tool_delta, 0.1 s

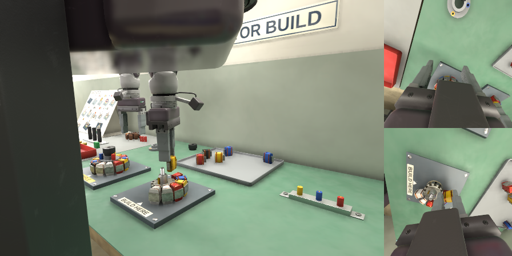R -69 166 565, 0 100 0, 25 0 97, 23. L -226 149 844, 0 100 0, 91 0 -41, 71. Base. Camera 259, 0 17 99, 100 2 0

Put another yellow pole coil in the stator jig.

R503495502500500499491 L501500500500500500500 B500500500
